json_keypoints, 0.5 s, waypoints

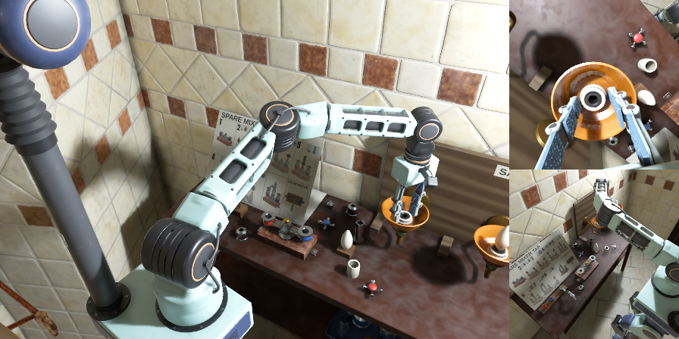R 625 -213 184, -1 -1 -100, -89 46 1, 50. Camera -255 -458 991, 59 53 -61, 64 -77 -6
{"arm": {"points": [626.4, -212.5, 304.2, 656.1, -229.1, 184.0, 594.1, -197.3, 184.5]}}

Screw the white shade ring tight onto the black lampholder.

{"arm": {"points": [628.0, -212.6, 304.0, 655.4, -193.6, 183.6, 597.7, -232.4, 184.4]}}
